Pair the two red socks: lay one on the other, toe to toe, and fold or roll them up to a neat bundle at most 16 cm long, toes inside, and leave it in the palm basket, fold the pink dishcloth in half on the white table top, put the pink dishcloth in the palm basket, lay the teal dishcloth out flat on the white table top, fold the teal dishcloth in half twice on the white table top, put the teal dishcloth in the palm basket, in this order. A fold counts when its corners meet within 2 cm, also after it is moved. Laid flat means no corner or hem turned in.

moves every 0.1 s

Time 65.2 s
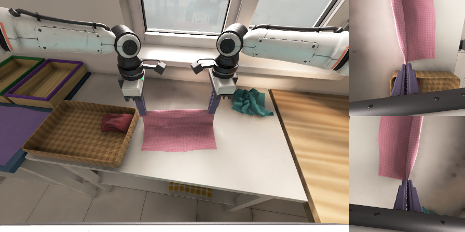C551 R535611344500600499496501600003e593532299 L469611342500600499504499400003e413519299 E500552

R500527487 L501527487
R500516481 L501516481
R500508482 L501508482500500500500
R500503489 L500503489
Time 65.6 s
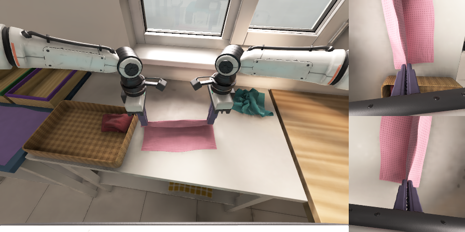C551 R535619338500600500496500600003e596535297 L470620335500600500504500400003e411522299 E500552

hold
hold
hold
hold
hold
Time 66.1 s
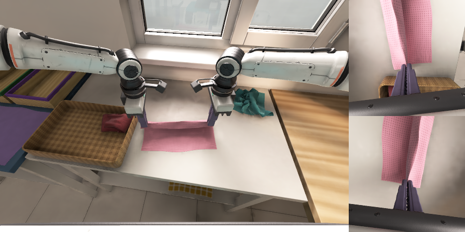C551 R535620337500600500496500600003e597535297 L470620334500600500504500400003e411522299 E500552

hold
R501506490 L500505491
R501512479500501500500 L501512480500501500500
R502517471 L501517472
